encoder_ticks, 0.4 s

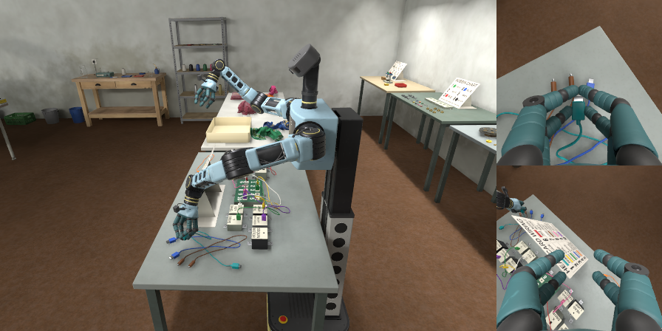R joints 77 52 -28 73 82 -106 61, 571 -363 503, 40 40 -83, 71 -71 0, 40, tips 19 -28 131, 19 28 131, -19 28 131, -19 -28 131. L joints 85 24 -122 72 -114 70 32, 578 247 103, 25 43 -87, 86 -51 -1, 0, tips 19 6 128, 19 -8 127, -19 -16 131, -19 14 131. Torso joints 810. Base. Camera 251 1238 888, 4 -90 -43, -100 -4 -2
2926,2636,1728,2883,2983,843,2745,40,19,-28,131,19,28,131,-19,28,131,-19,-28,131,3014,2317,665,2871,748,2839,2407,0,19,6,128,19,-8,127,-19,-16,131,-19,14,131,810,0,0,2048

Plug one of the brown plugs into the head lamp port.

2926,2635,1728,2883,2983,843,2745,40,19,-28,131,19,28,131,-19,27,130,-19,-28,131,2972,2292,652,2760,703,2590,2052,0,19,-4,122,19,8,118,-19,10,117,-19,-12,117,810,0,0,2048
